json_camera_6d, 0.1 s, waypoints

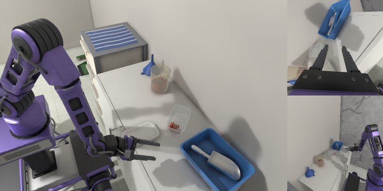R 42 218 781, 84 24 49, -29 96 2, 46. Camera 799, 1 -71 -70
{"arm": {"position": [0.042, 0.218, 0.781], "rotation": [0.464, 0.159, -0.871, -0.290, 0.957, 0.020], "gripper": 0.046}}

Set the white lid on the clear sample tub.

{"arm": {"position": [-0.025, 0.229, 0.803], "rotation": [0.527, 0.304, -0.793, -0.241, 0.949, 0.204], "gripper": 0.046}}
